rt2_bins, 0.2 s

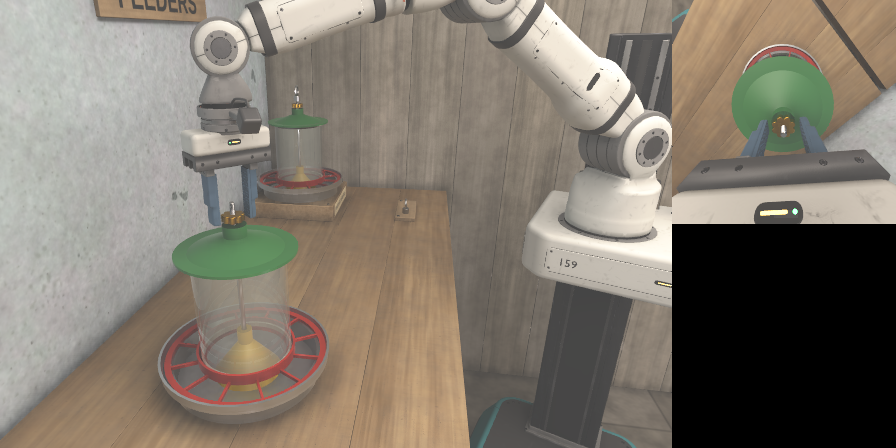R 578 -452 1061, 1 -2 -100, 94 -35 1, 44. Base. Camera 1032 21 1296, -78 -51 -37, -54 84 -1

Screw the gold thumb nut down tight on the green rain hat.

0 128 128 128 128 129 210 152 128 128 128
